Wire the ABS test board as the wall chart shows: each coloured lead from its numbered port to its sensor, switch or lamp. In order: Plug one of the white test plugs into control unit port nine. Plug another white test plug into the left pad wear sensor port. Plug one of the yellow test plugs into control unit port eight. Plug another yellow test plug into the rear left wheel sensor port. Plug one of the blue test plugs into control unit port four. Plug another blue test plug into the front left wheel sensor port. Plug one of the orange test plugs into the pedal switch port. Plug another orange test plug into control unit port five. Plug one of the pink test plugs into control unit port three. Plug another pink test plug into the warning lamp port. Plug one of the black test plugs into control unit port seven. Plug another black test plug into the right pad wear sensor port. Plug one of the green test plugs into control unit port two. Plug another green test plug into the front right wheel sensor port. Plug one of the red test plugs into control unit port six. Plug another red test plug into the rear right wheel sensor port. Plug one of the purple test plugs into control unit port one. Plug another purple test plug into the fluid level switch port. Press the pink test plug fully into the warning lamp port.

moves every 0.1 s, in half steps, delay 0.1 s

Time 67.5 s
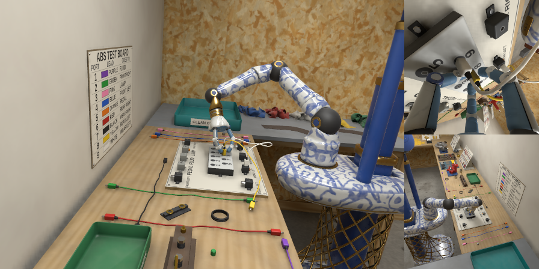C518 R531614545522582447540443429024t500484644i519511646m481511646e589531598

R495476513507500503500t500487505
R493454517517500507500t500488504
R494434519534500513500t500497501
R494420516547500518500t500505498
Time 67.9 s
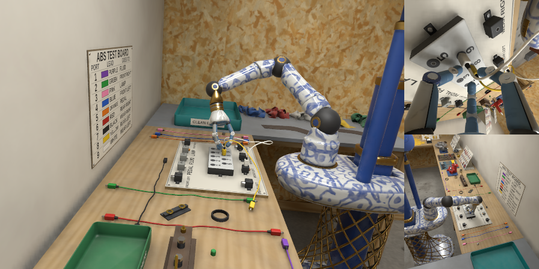C518 R529605549517590459543456421032t500471649i518510646m481511646e593521592

R495406511558500523500t500507498
R498402501554506518500t500506498
R503404481534522500500
R505424462516540484500
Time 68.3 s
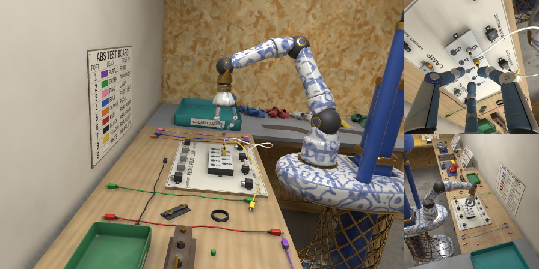C518 R529584549506600492539491409027t500478647i518510646m481511646e602500571

R508460448509556474500
R511488439508566470500
R513498435510568469500
R514500436514566468500
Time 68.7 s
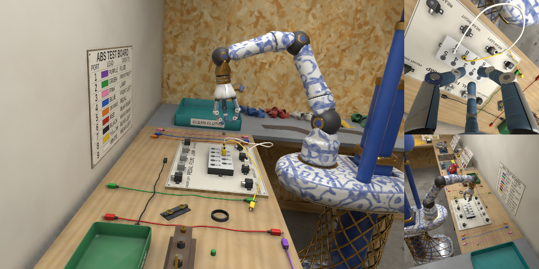C518 R532579537523597493492495400027t500479647i518510646m481511646e594500562

R513500438517566469500
R513500438520566469500e451520475
R514500436524564468500e451522475
R514500436525564470500
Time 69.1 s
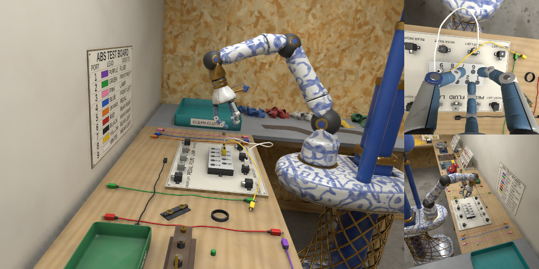C518 R535579523542591492447517417027t500479647i518510646m482511646e583503556

R513500435527564472500
R515500434527566476500
R516500433526568482500
R518500431524570486500
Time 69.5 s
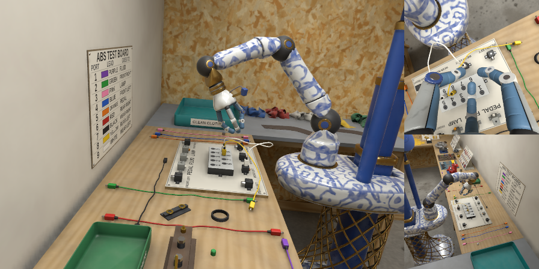C518 R539579508552584486420542458027t500479647i518510646m482511646e578505549

R519500433524570486500
R518500431524570486500
R518500431523570484500
R518500431523568481500
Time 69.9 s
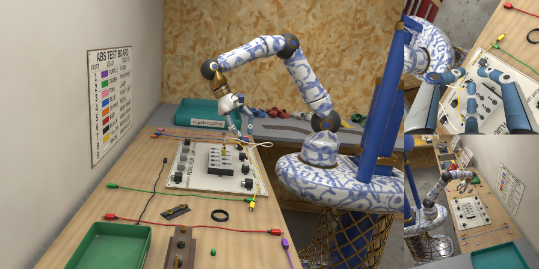C518 R543579493552582475418556511027t500479647i518510646m482511646e581502542

R516500433524568478500
R516500433523568477500
R516502433522568475500
R517512440517570479500
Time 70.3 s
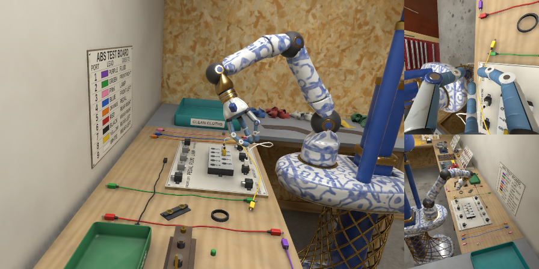C518 R547579477550578463446561558027t500479647i518510646m482511646e582501536

R516534453506572488500
R513554469496572501500
R508574487482570513500e550474526
R503590498475566520500
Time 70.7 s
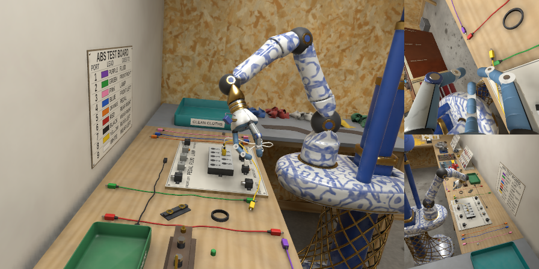C518 R549590468527575440485565574026t500479647i518510646m482511646e591496538

R501600502475556517500
R502602499482540513500
R501588494491520508500
R503568493
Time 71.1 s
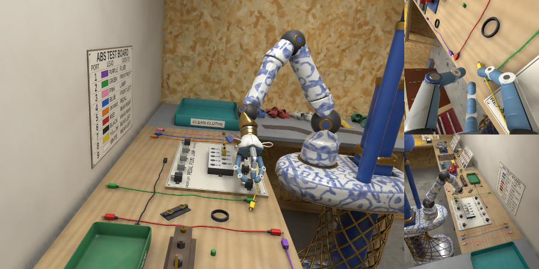C518 R549610467501567426500574567026t500479647i518511646m482511646e582502547

R501546492500502503500
R501528494
hold
R500502500
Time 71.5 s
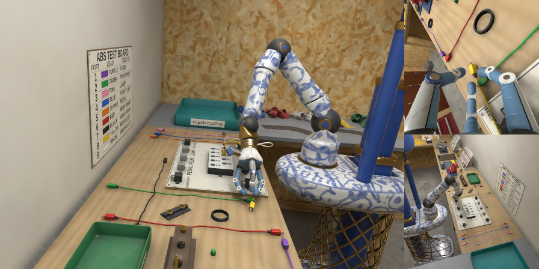C518 R549617465500567425500575567026t500479647i518511646m482511646e575508550

hold
hold
hold
R502506496500502500500
R505512489500504500500
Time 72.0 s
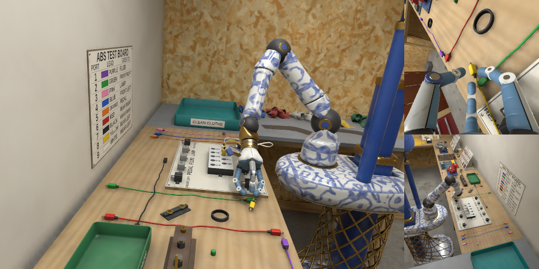C518 R549618465499567426500574567026t500479647i518511646m482511646e574509551

R507518483500504500500
R508520480500506500500e472536522
R505518479e472536519
R502516482e477528509
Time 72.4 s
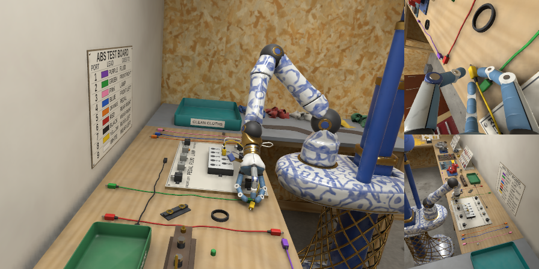C518 R550622461497567426503574567026t500479647i518511646m482511646e569515554

R500512486e484518501
R500506493e491508497
R500502497e496502498
Re499500498
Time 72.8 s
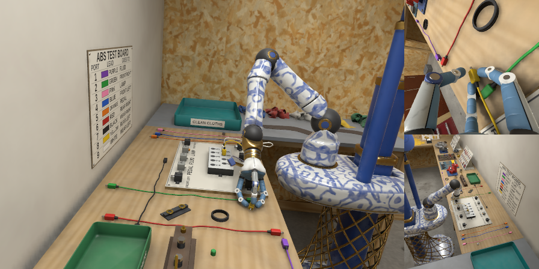C518 R550624459497567426503574567026t500479647i518511646m482511646e566518554

hold
hold
R500500500t500505500i496498500m504498500
hold
Rt500505500i496498500m504498500
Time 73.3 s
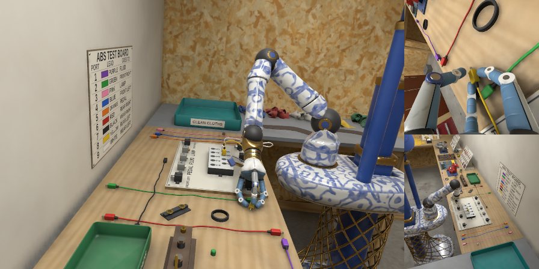C518 R550624459497567426503574567021t500482647i516509647m484510646e566518554

Rt500505500i496498500m504497500
Rt500505500i500499500m499500500
Rt500505500i500500499m499500500
Rt500502499i495498498m504498498
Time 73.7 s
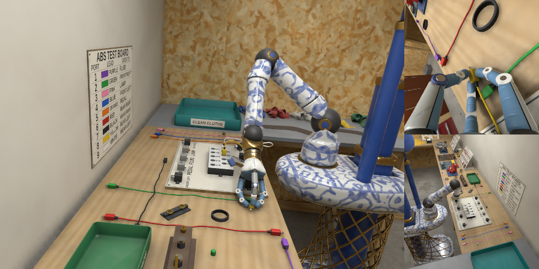C518 R550624459497567426503574567016t500488647i515508647m484509647e566518554

Rt500507495i486493493m514492493
Rt500515491i477487486m524487486
Rt500519488i472485480m529485480
R500500500m527487481
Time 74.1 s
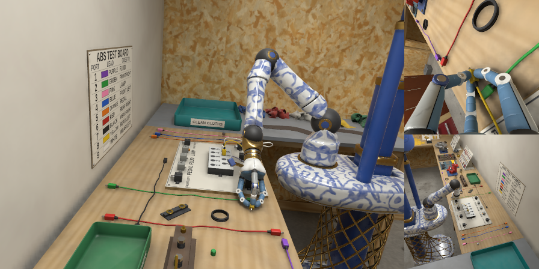C518 R550624459497567426503574567008t500491644i513506646m487505645e566518554

Ri472486480
Rt500516490
R500500500
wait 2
Rt500508495i485493491m515494492
Rt500501500i499500500m501500500
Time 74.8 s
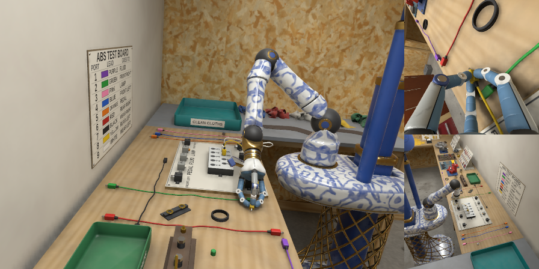C518 R550624459497567426503574567008t500492644i513506646m487505645e566518554

Rt500499500i501500500m499500500
Rt500499500i501501500m499500500
Rt500498499i501501499m499501499
Rt500497499i502501499m499501499
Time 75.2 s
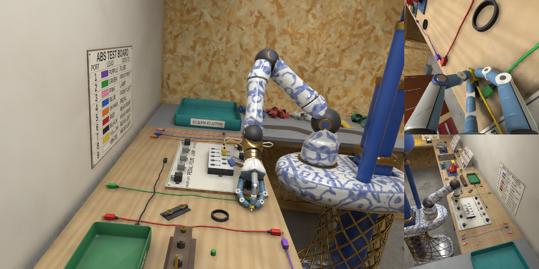C518 R550624459497567426503574567013t500490645i515507646m485506646e566518554

Rt500492501i504503500m496504500
Rt500492502m496504501
Rt500493502
Ri500501501m499501501
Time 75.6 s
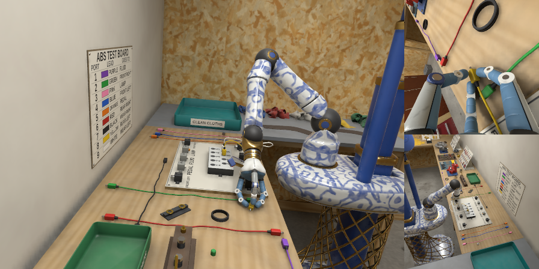C518 R550624459497567426503574567024t500482645i518509646m482510646e566518554

hold
Ri500501500
R501490502
R501470504500498500500
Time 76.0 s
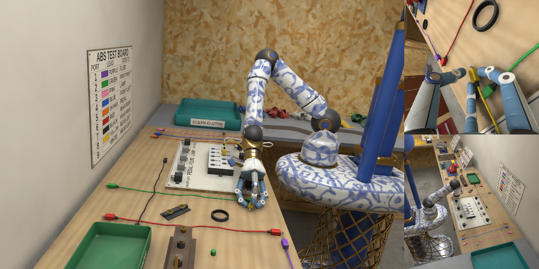C518 R550624459497567426503574567026t500479646i518510647m481510647e566517554

R499464516501492502500
R497472531500484500500
R498484536502482499500
R499492530502486499500
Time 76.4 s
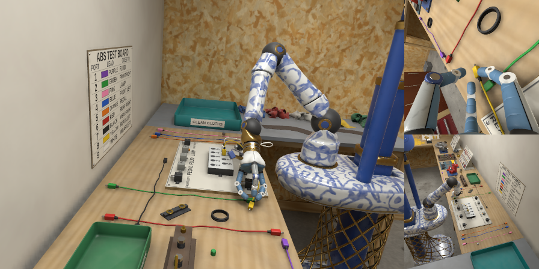C518 R550617463502567426497574567026t500479646i519511646m481510647e574509551

R500496517500492500500
hold
R500500500500498500500
hold
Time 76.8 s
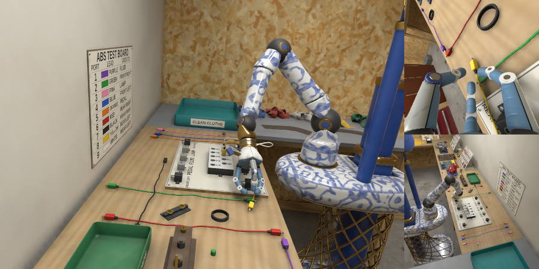C518 R550617467506567426494574567026t500479646i519511646m481510647e575508550

hold
hold
R500506493500506500500
R500512486499512498500
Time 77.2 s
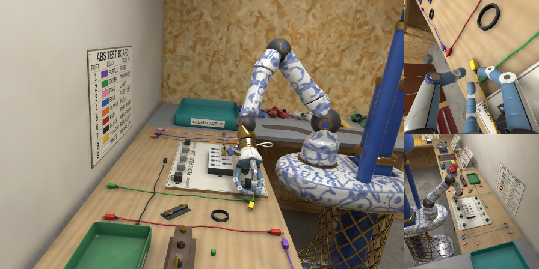C518 R550617466505567426495574567026t500479646i519511646m481510647e574508550

R500520478499516498500
R500524476500518500500
R501522477500514500500
R501516480500508500500
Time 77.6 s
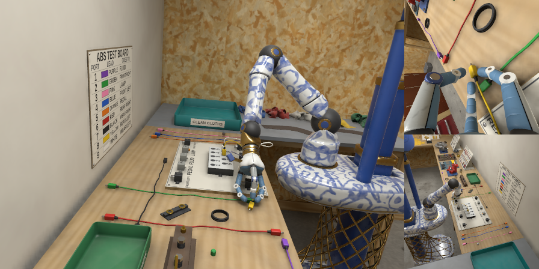C518 R550622461497567426503574567026t500479646i519511646m481510647e567518558

R500512486
R499506488
hold
hold
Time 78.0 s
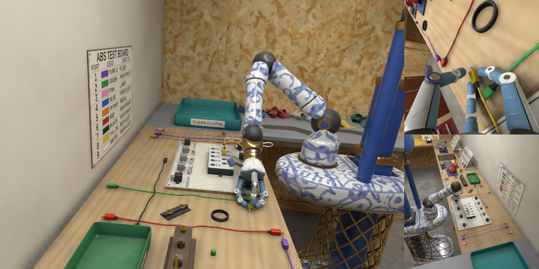C518 R550624458497567426504574567026t500479646i519511646m481510647e565521558

hold
R500500500
hold
hold
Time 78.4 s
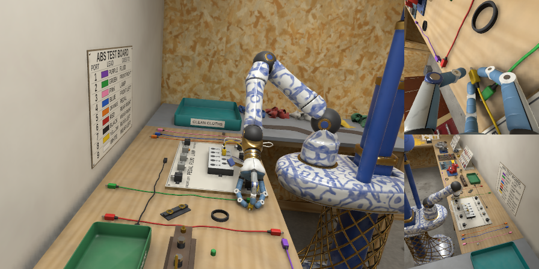C518 R550624458496567426504574567026t500479646i519511646m481510647e565521558

Rt500502500i498499500m503499500
R500500500t500504500i496498500m505498500
Rm505498500
Rt500504500i496498500m505497500
Rt500504500i496498500m505497499
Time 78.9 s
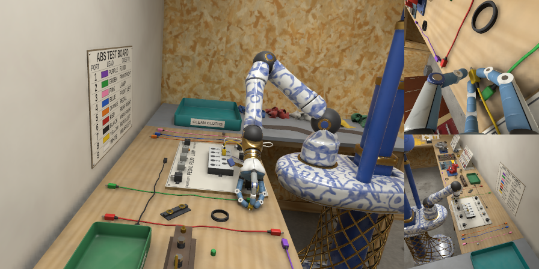C518 R550624458496567426504574567018t500483646i516509647m485508647e565521558

Rt500504501i500500499m501500500
Rt500504500i500500499m500501499
Rt500504500
Rt500504497i491495496m510495495
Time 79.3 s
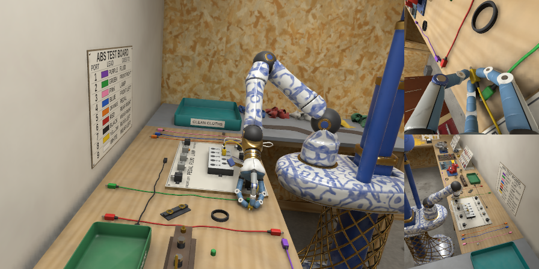C518 R550624458496567426504574567015t500489646i516509647m486508647e565521558

Rt500511493i481490490m519489489
Rt500518488i472485482m527485481
Rt500518488i471485480m528486480
hold
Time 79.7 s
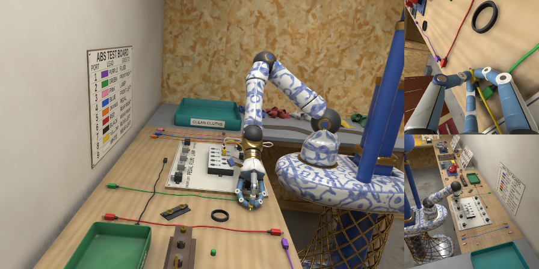C518 R550624458496567426504574567007t500492644i514506646m489504645e565521558

Rm527488481
R500502500t500516490
hold
hold
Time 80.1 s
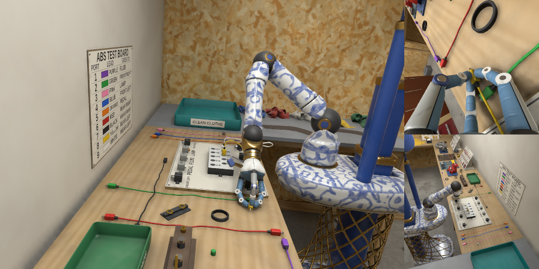C518 R550624458496567426504574567007t500492644i514506646m489504645e565521557

hold
Rt500508496i485492492m515494492
Rt500500499i499500500m501500500
Rt500499500i500501500m499500500
Rt500499500i501501500m499501500
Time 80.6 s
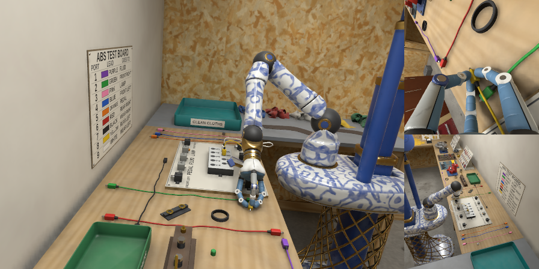C518 R550624458496567426504574567011t500490644i516507647m487505646e565521557

Rt500498500i501501499m499501499
Rt500497500i502501499m499501499
Rt500493501i504503500m496504500
Rt500492502m496504501
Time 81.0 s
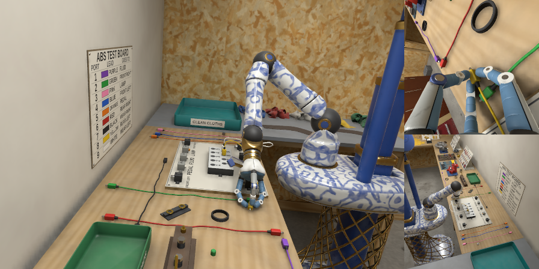C518 R550624458496567426504574567017t500486645i518508646m485506645e565521557

Rt500493502i502503501
Ri499501500m498502501
hold
Rt500499500
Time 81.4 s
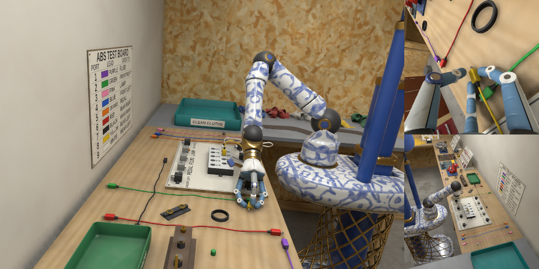C518 R550624458496567426504574567026t500480646i519510646m482510646e565521557

R501488502e508492504
R502470506500498500500e523476506
R498464518498492501500
R497472534498484501500
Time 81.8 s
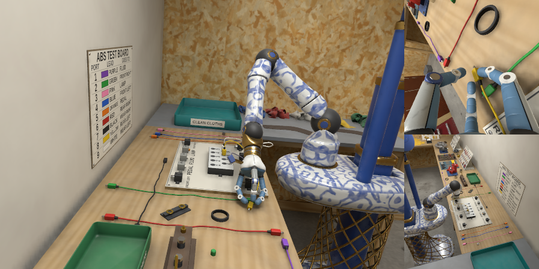C518 R549619460497567425502575567026t500479646i519510646m482510646e569515557

R499482537500482500500
R499490530502488499500
R498496518502494499500
R499500506500496500500
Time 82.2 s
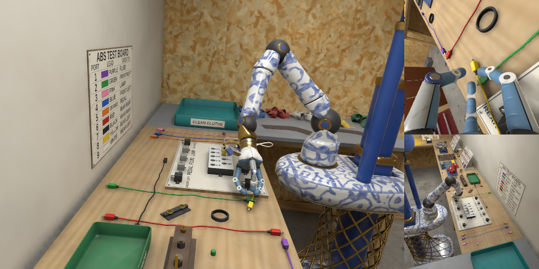C518 R549617467504567426496574567026t500479646i519510646m482510646e575509552

R500500500
hold
hold
hold
R500506493500506500500
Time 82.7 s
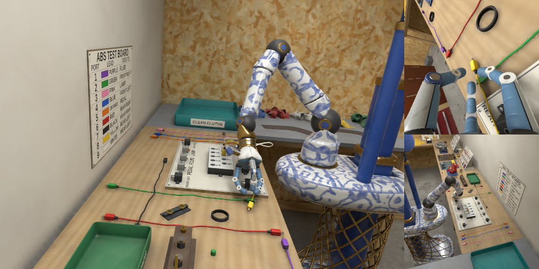C518 R549617467505567426495574567026t500479646i519510646m482510646e575509552

R500512486500510500500
R501518480499514498500
R502524474499518498500
R500522476500514500500
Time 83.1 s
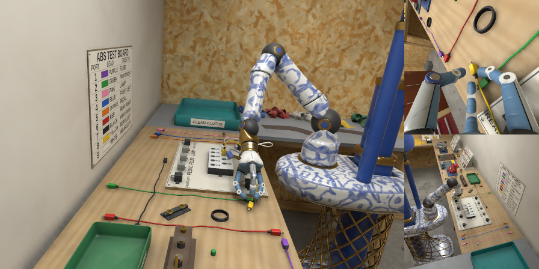C518 R549621462498566425502575566026t500479646i519510646m482510647e569516558

R501516480e474538515
R500512486500504500500e488502479
R496506488e496494476
R497502495
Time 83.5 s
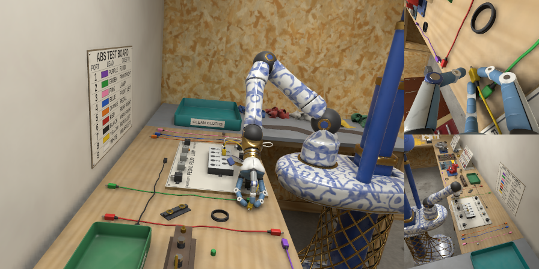C518 R549624458496567426505574567026t500479646i519510646m482510646e565521558

hold
hold
hold
Rt500504500i496498500m504498500
hold
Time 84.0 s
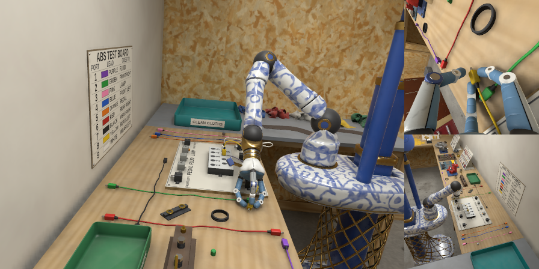C518 R549624458495567426505575566024t500480646i518510646m482510647e565521557

Rt500504500m504498500
Rt500504500i496498500m505498500
Rt500504500i500501500m501500500
Rt500504501i500501500
